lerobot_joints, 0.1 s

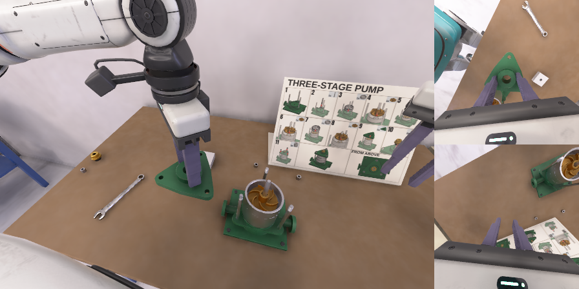R joints 106 45 -89 92 -78 102 -107, 483 -240 204, 0 0 -100, 42 91 0, 34. L joints 114 46 -89 123 114 -96 35, 339 166 203, 0 0 -100, 67 74 0, 53. Torso joints 355. Base. Head 21 43. Camera 148 30 480, 69 26 -68, 36 -93 0
{"right_j1.pos": 106.2, "right_j2.pos": 44.8, "right_j3.pos": -88.7, "right_j4.pos": 91.9, "right_j5.pos": -78.0, "right_j6.pos": 102.4, "right_j7.pos": -106.7, "right_grip.pos": 27, "left_j1.pos": 113.8, "left_j2.pos": 46.3, "left_j3.pos": -89.2, "left_j4.pos": 122.7, "left_j5.pos": 113.8, "left_j6.pos": -96.3, "left_j7.pos": 35.5, "left_grip.pos": 42, "t1.pos": 355.1, "forward.pos": 0.0, "left.pos": 0.0, "turn_left.pos": 0.0, "pan.pos": 20.9, "tilt.pos": 42.6}

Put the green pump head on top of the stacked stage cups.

{"right_j1.pos": 106.3, "right_j2.pos": 44.9, "right_j3.pos": -88.7, "right_j4.pos": 91.9, "right_j5.pos": -77.8, "right_j6.pos": 102.5, "right_j7.pos": -106.7, "right_grip.pos": 27, "left_j1.pos": 115.3, "left_j2.pos": 36.4, "left_j3.pos": -88.3, "left_j4.pos": 115.2, "left_j5.pos": 115.7, "left_j6.pos": -96.0, "left_j7.pos": 39.2, "left_grip.pos": 34, "t1.pos": 354.1, "forward.pos": 0.0, "left.pos": 0.0, "turn_left.pos": 0.0, "pan.pos": 20.9, "tilt.pos": 42.6}
